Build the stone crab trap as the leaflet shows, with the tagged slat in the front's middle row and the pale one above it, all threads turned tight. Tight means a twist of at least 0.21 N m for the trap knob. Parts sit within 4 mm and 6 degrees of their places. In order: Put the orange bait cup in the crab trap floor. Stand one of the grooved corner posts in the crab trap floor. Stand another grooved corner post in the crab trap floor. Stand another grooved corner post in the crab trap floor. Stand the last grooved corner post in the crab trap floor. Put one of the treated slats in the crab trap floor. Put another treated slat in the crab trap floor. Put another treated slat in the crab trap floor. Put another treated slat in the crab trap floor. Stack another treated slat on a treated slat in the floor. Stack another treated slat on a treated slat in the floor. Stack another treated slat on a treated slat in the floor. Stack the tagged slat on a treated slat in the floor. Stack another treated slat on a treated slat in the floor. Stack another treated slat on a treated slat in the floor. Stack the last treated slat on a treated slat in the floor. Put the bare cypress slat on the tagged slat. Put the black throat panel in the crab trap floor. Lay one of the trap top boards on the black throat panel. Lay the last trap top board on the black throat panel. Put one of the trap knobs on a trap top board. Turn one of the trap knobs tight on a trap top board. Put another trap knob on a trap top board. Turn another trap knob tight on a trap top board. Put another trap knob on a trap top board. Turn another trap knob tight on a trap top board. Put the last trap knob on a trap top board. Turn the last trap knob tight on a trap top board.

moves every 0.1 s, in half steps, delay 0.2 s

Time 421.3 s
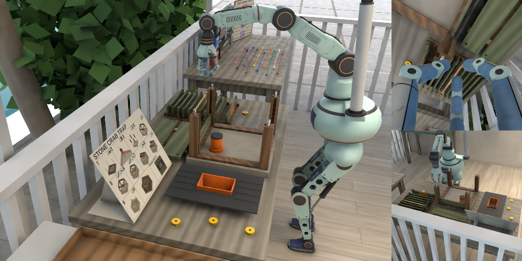C528 R520652690503600500404503528023t500480647i517510647m483510647e604583687

R541506616
R549508611501500503500
R555516607
R557528603
R550554588502500501500
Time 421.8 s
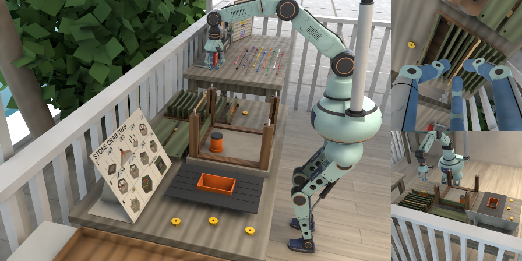C528 R530654722501600500404501528023t500480647i517510647m483510647e611575702

R542580574
R532602555
R522612538500500500500
R514620525
R508620514501500503500
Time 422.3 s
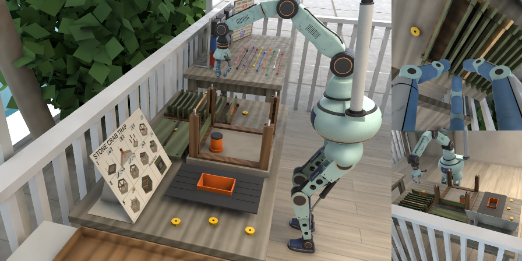C528 R542675743500600500404500528023t500480647i517510647m483510647e615575712

R505618504
R502610501
R500584500
R500560500
R500530500
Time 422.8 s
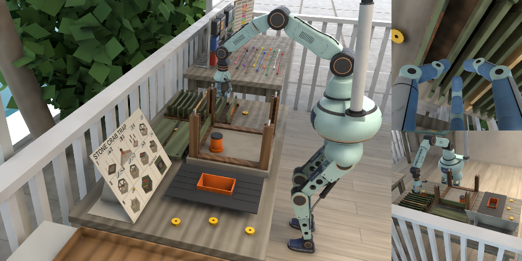C528 R543706746500600500404500528023t500480647i517510647m483510647e607589718

R501508498
hold
R500500500
R500502500
R503510499
R503520499
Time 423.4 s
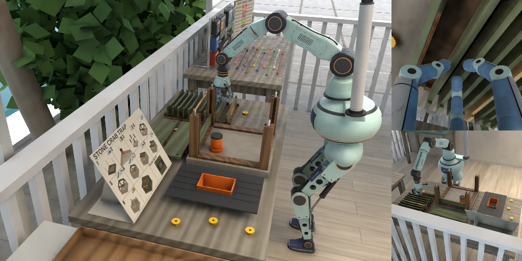C528 R543712746499600500404499528023t500480647i517510647m483510647e605594719

R501524498
R500524500
R500522500
R500520500
R500510500
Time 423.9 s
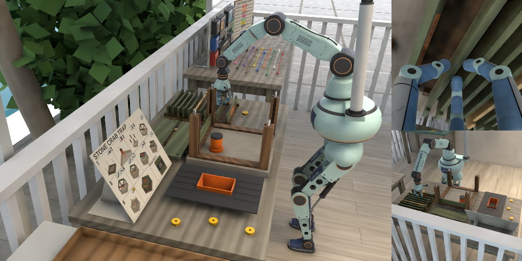C528 R544717746499600500404499528023t500480647i517510647m483510647e604597719

R500502500
Rt500505500i496497500m504497500
hold
Rt500505500i495497500m504497500
Rt500500499i499500500m505497500
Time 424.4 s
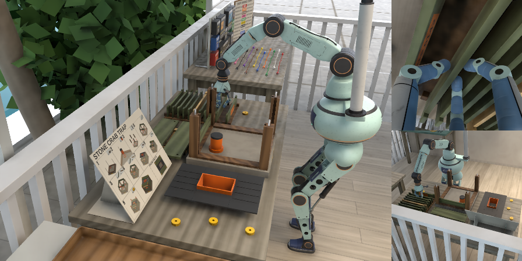C528 R544719746499600500404499528022t500481647i516510647m484510647e603599719

Rt500500499m505497499
Rm506496499
Rm505496499
Rt500501500m505496500
Rm505496500
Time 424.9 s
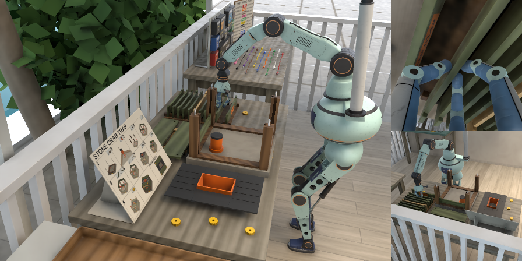C528 R544719746499600500404499528015t500482647i513508647m489507647e603599719

Ri498498499m502497498
Rt500508496i491494495m509493493
Rt500514493i484490490m516489488
R500498500t500517491i481489488m519487485
R500480500i486491490m516488487
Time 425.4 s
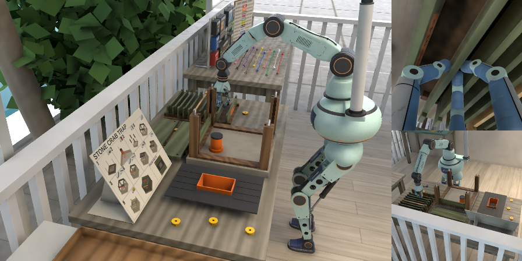C528 R544719746499600500404499528010t500482647i511507646m494505647e603599719

R500458500i485491490
R500436500
R500422500t500516492m515488488
R500430500501500498500
R500446500
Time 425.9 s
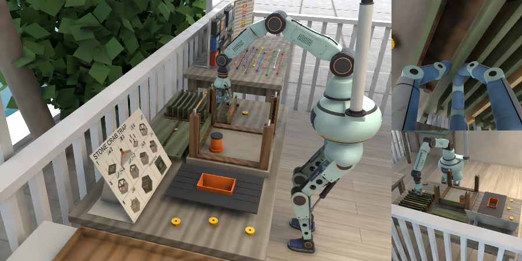C528 R544711746499600500404499528005t500483646i507505644m496505645e605593718

R500472500
hold
R500500500
hold
R500496500500498500500
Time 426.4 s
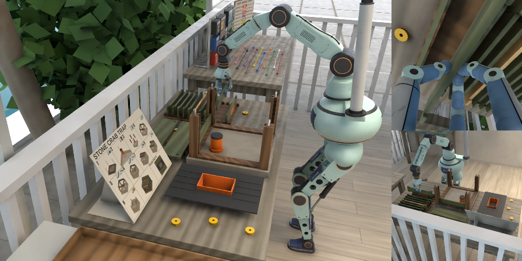C528 R544699746500600501404500528005t500483646i507505644m496505645e609586717

R500476494500488500500
R501452485500476500500
R507426466501464498500
R509410448503452499500
R511408433503448499500
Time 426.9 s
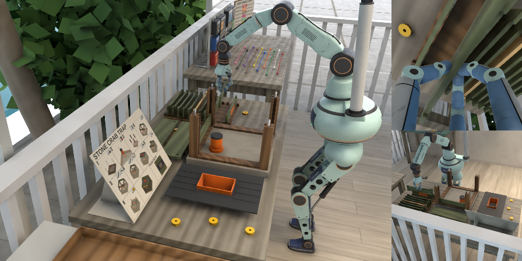C528 R544692743500600501401500515005t500483646i507505644m496505645e610583715

R512408423501446496500m514487488
R516412418501446496500
R520418415501448496500
R524424409501448496500
R530432406501446496500
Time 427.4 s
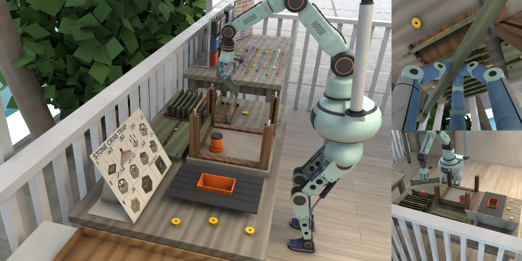C528 R548668724500600503406501466005t500483646i507505644m496505645e621566703

R535442404500446496500
R541450398500446496500
R545462395501444496500
R546478398502442494500
R539510416500442494500
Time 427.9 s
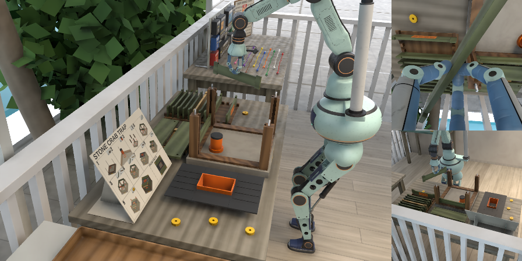C528 R558651697500600506435504424005t500483646i507505644m496505645e634553691

R526538444500450494500
R511546472500472496500
R504542491498490499500
R500524500
hold
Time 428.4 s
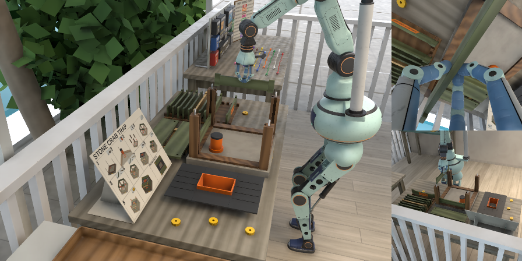C528 R565657681502600508471508405005t500483646i507505644m496505645e638550685

R500500500500500500500
R500500500
Rt500517492m513486489
R502506501
R504514501498498499500
R504518501
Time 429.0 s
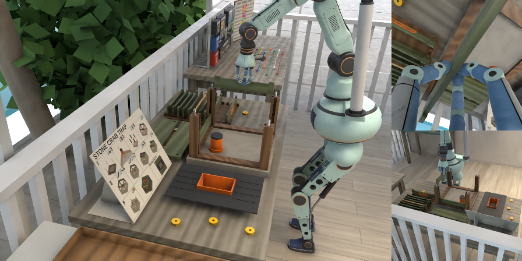C528 R565660681501600507471507405005t500483646i507505644m496505645e637551685

R502518501
R500512500
hold
hold
R500498500
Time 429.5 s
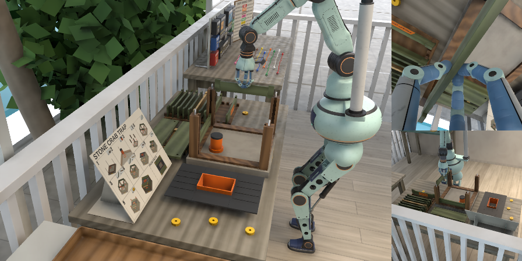C528 R566664681502600506472506404005t500483646i507505644m496505645e636552685

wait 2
R500520500499500502500
R500542500
R500558500
R501570498
R503584499
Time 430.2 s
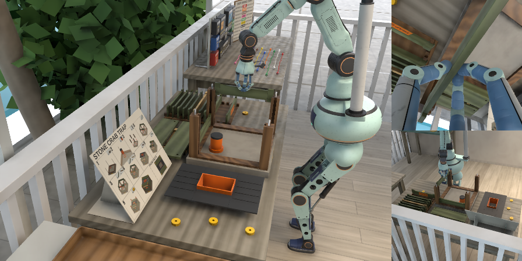C528 R565670681501600506472506404005t500483646i507505644m496505645e634553685

R500592500
R500596500
R502598501
R502588501
R502578501
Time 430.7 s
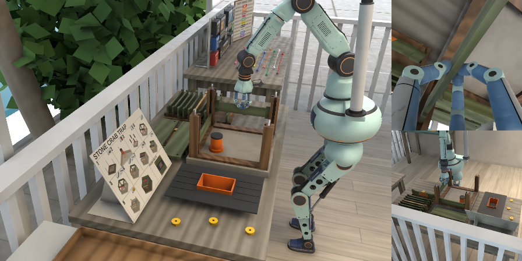C528 R565694681501600506472506404005t500483646i507505644m496505645e620563684

R500554500
R500532500t500513494i489493493m511490492
R500514500t500505498i496498498m503496498
Rt500499500i501500500m499500500
Rt500497500i503502500m497501500
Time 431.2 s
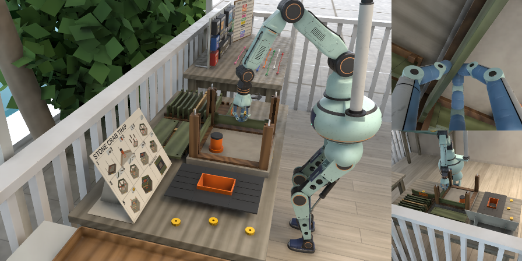C528 R566710681501600506472506404005t500483646i507505644m496505646e610574683

Rt500496500i504502500m496502500
hold
hold
Rt500502500
hold
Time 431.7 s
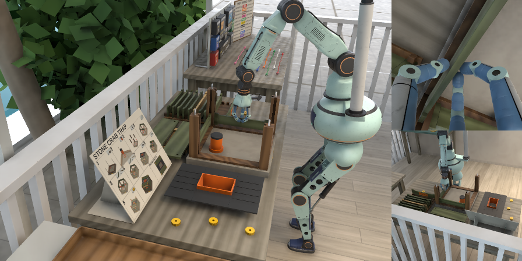C528 R566710681501600506472506404015t500478647i511507644m492507646e610574683

hold
hold
R500474500
R496450505500504500500
R482444530499528502500i501501500m496502500
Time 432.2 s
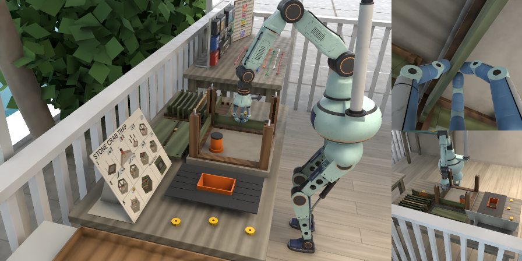C528 R566710681501600506472506404014t500480647i512508644m491507646e610574683

R467454558499554504500i503501501m493503500
R453470585499566504500i504502502m493502501
R445490599499566504500i504502502m495501501
R442502606499566504500
R443506609499564504500i502501501m498500500
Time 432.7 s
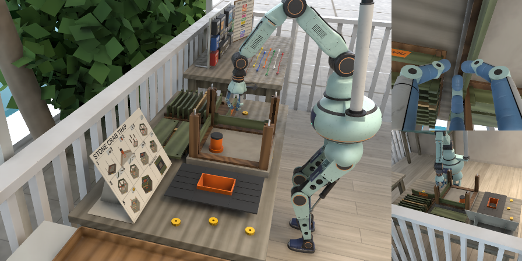C528 R557698696500600505436504423020t500481647i514509646m485510646e614569690

R449508611499564504500
R453508612499564504500i501500500
R458512615499564502500
R463516614499566502500
R468530606499568504500
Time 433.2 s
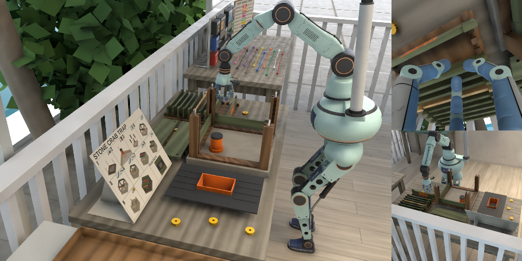C528 R543700726500600502403500474023t500480647i517510647m483510647e608581705

R472544590499564504500
R484550554499544502500
R495548519499520502500
R499528502501506503500
R501510498
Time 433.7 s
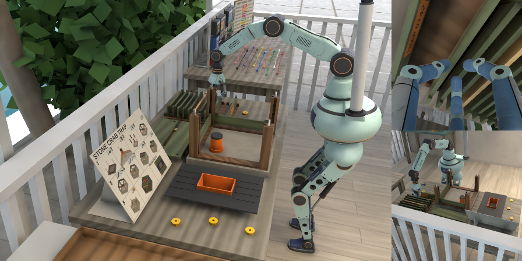C528 R536710748500600500403500526023t500480647i517510646m483510647e603599719

hold
hold
hold
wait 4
R503510499501500498500
R503520499
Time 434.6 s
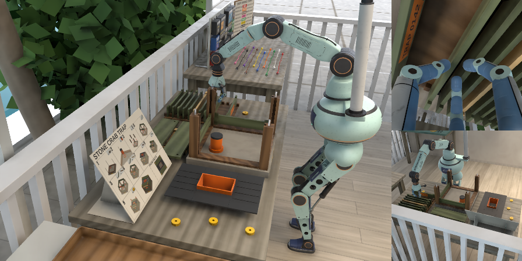C528 R536712748499600500404499527023t500480647i517510646m483510647e602601719

R500524500
R500522500
R500522500
R500518500
R500510500
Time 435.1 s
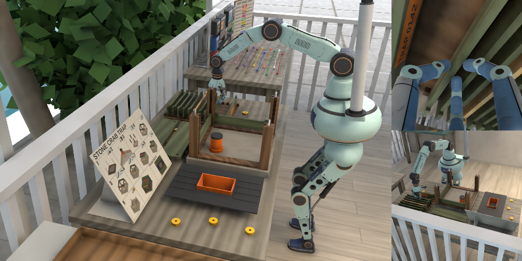C528 R536717748500600500404500527023t500480647i517510646m483510647e601604720

R500504500
hold
Rt500506500i496498500m504498500
hold
Rt500506500i496498500m504498500
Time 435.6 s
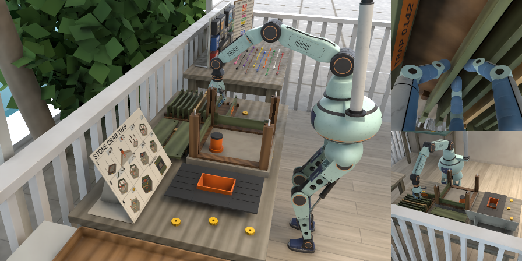C528 R536719748500600501404499527023t500480647i517510646m483510647e601606720

Rt500500499i500499500m505497500
Rt500500499
Rm505496499
Rm506496499
Rm506496499
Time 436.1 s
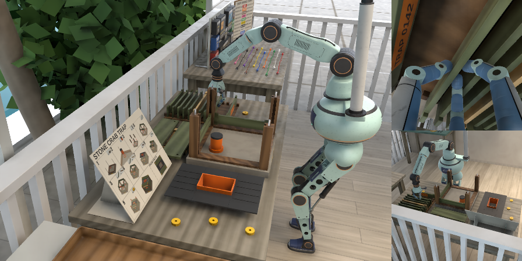C528 R536719748500600501404499527016t500483647i514509647m488508647e601605720

Rm505496499
Rm506495499
Rt500507497i492496497m508494495
Rt500513494i485492492m514490489
Rt500518491i480489488m519486484
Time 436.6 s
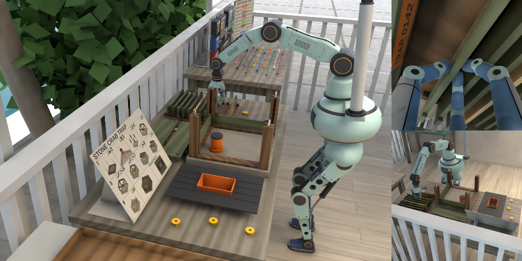C528 R536719748500600501404499527013t500483647i515508647m492506648e601605720

Rt500518491i486490490m515487487
R500488500t500518491i485491490
R500470500
R500446500
R500424500498500499500
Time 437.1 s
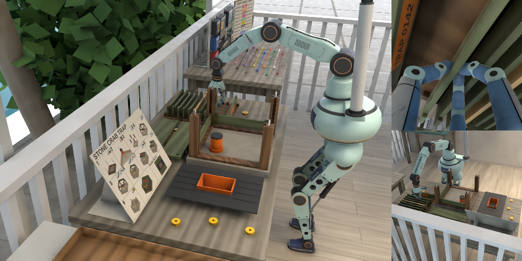C528 R536719748500600501404499527006t500484647i508506644m497506645e601605720

R500424500
R499436502
R500462500m514486489
R500484500
hold
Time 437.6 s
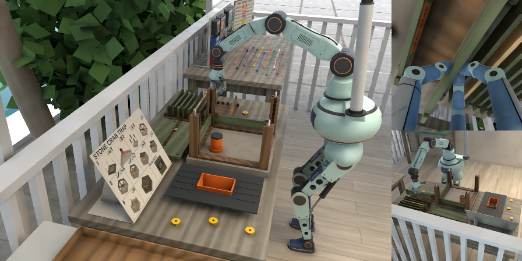C528 R536701748500600500404500527005t500484647i508506644m497506645e605594718

hold
hold
R501470498500494500500
R500438494502486501500
R500408483502476501500
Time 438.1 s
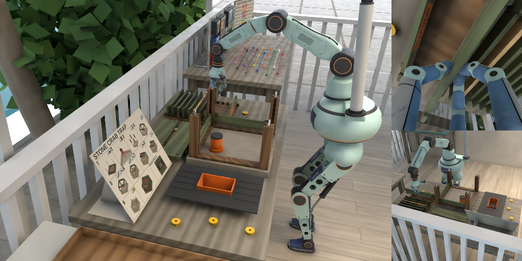C528 R537699748500600500404500527005t500484647i508506644m497506646e605593718

R501392468501468498500t500518490m513485488
R503388448501466498500
R504398429503464499500
R504412407503462499500
R504428394501464496500
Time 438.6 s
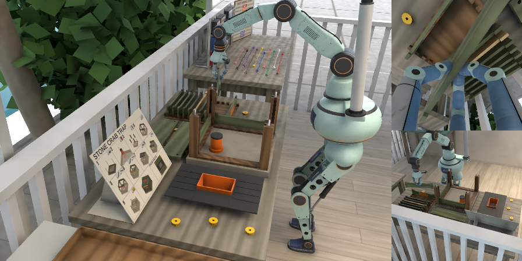C528 R537672739499600501400499501005t500484647i508506644m497506645e612579712

R504444384501466498500
R506460378501468498500
R508470374501468498500m512485489
R506476374501470498500
R504478373501472498500
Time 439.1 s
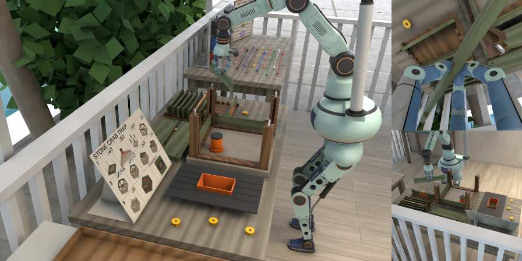C528 R539656708500600504405501468005t500484647i508506644m497506645e619565696

R506482374499472497500
R506480372499470497500
R506480372501470498500
R506480372501472498500
R504480371501472498500
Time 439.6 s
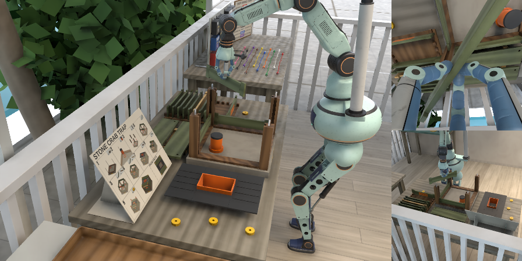C528 R540650673500600505418503443005t500484647i508506644m497506646e622562682

R506480372501470498500
R506482372499470497500
R506486374499470497500
R504492371501468498500m511484490
R504504371501466498500
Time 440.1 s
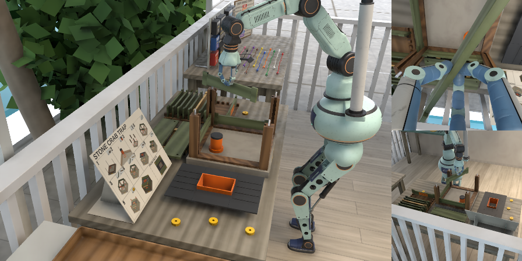C528 R542645637500600506437505422005t500484647i508506644m497506646e621565667

R507518376501464498500
R505542403501466498500
R504562435499470497500t500517491m516487486
R501562468499482497500
R502550490
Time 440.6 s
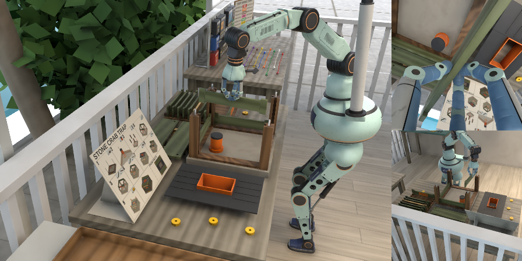C528 R544651606500600508465508407005t500484647i508506644m496506646e616577649

R500528500
hold
hold
hold
hold
R502506501
